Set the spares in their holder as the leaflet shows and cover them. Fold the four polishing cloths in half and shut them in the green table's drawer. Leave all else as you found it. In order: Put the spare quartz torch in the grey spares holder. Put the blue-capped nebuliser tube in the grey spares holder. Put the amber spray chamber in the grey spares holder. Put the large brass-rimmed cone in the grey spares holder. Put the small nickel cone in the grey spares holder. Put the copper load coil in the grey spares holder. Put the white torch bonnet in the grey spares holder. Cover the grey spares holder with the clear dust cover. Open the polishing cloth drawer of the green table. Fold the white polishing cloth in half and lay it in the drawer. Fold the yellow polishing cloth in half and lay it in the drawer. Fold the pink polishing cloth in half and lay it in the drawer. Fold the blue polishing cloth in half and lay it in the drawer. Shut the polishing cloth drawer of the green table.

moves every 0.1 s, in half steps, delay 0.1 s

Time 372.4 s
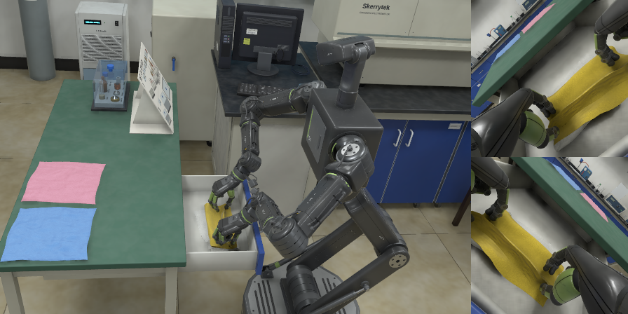C533 R512798620500600500404500473028t515524624i524567625m507568625r490541562l478540556e539731701 L519800571501600500600499502029t515476624i524432626m507431625r490459562l479461558e558726500

R507498500i500503500r500500502 L506498501r500500502
R507498500r500500502l500500502 L505498499r500500502
R507500500r500500502 L505498499
R509500501 L506498501r500501501
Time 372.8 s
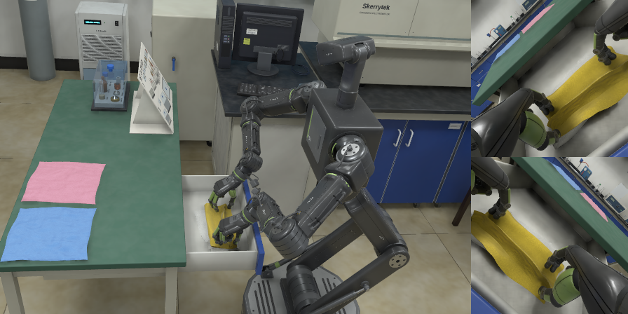C533 R513798620500600500404500473036t515521624i524572625m506572625r490540565l478540558e540732701 L520800571501600500600499502036t515479624i524428625m506428625r490459565l479461559e558726500

R509500501l501499501 L506500501
R506500501 L504500500
R504500500 L504500500
hold
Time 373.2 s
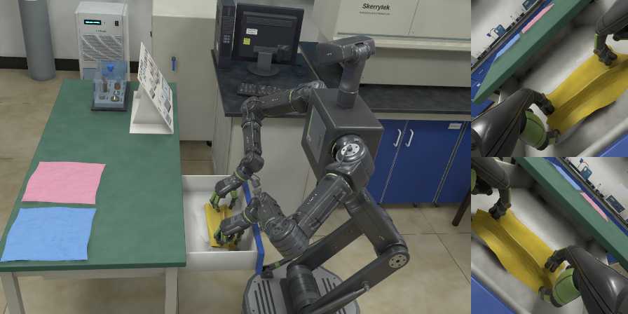C533 R514799620500600500404500473036t515521624i524572625m506572625r490540566l479539560e540732701 L521801571501600500600499502036t515479624i524428625m506428625r490460566l479461559e558726500

R503500499 L502500501
hold
hold
hold
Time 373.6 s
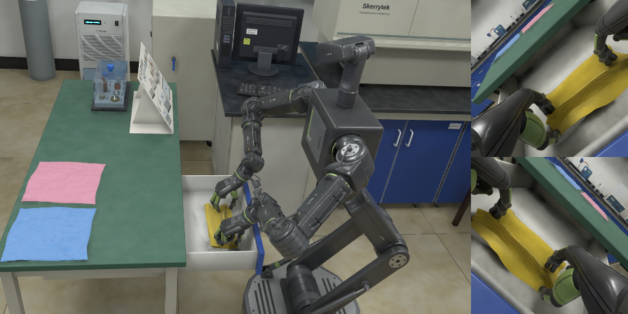C533 R515799620500600500404500473036t515521624i524572625m506572625r490540566l479539560e541732701 L522801571501600500600499502036t515479624i524428625m506428625r490460566l479461559e558727500

hold
R500498500499500497500 L501498498499500497500
R500496500501502494500t500501500i500499500 L501498498499500495500t500499500i500501500m500501500
R500496500502502492500 L500496500501500491500
R501496498502500489500t500503500m500499500 L499496502502500489500t500496499m500502499
R498496499504500486500t500508499i499497500m500497500r500500498l500500498 L500496500500500488500t501489498i500504500m500505499r500499498l500499498
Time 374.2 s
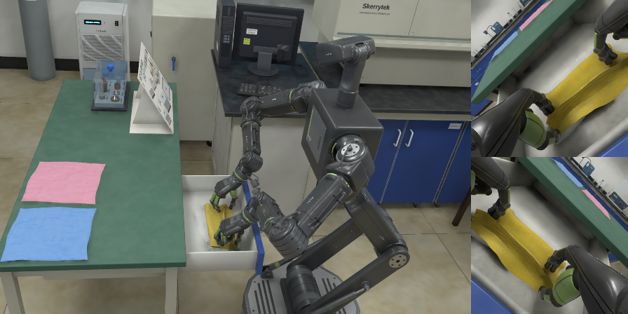C533 R515799620504600501404504474035t515522624i524572625m506572625r490540566l479539560e540732701 L522801571505600500600495502035t515478624i523428625m506428625r490460566l479461559e558726500

R498494499504502486500t500503500i500499500m500499500r500500499l500500499 L500496500499500486500t501484496i499507499m500507498r500500497l501500497
R500494500504502486500t500498500r500500501l500500501 L500496500499500486500t500503501i500499500m500499501r500500501l500500501
R500496500504500486500t500497500i500499500m500499500r500500501l500500501 L500496500501500487500t499508502i500498500m500497501l500500502
R500496500504500486500i500499500m500499500 L500496500501500487500i501498501l500500502
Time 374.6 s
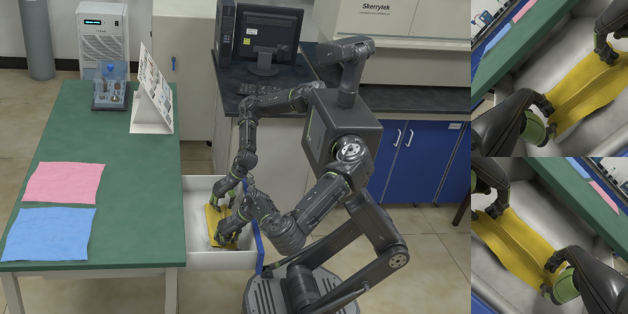C533 R515798620514599503404515475029t515526624i524570625m506571625r490540565l479539559e537730700 L522800571515599500599485502019t516467622i523433625m506433624r490460564l479461558e556724501

R503496499504500486500t500503500 L500494500501500487500t500502500m500501500
R505496499504500486500t501509498i500497499m500497499r500500498l500500498 L503496502501500487500i500501500m500501500
R507496500504500489500t500502500i500498500m500499500r500500499l501500500 L506496501500500488500t500496500
R509496501503500490500t500507498i499495499m500495499r500500498l501500499 L509496501499500490500t500492499i499503499m500502499r500500498l500500498
